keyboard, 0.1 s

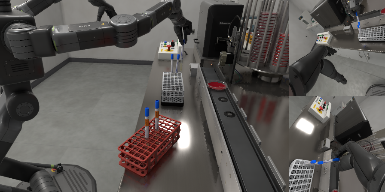R 200 251 1124, 26 97 -2, 44 -10 89, 7, tips 15 34 124, 24 54 125, 6 57 125, -10 41 63, -22 39 57. L -185 175 1135, 0 100 0, -79 0 -62, 96, tips 15 12 123, 21 -106 124, 4 -106 125, -13 -107 122, -28 -104 102. Camera 506, 0 45 89, 100 0 0

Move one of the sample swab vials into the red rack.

R> a2 r1 s11 x7
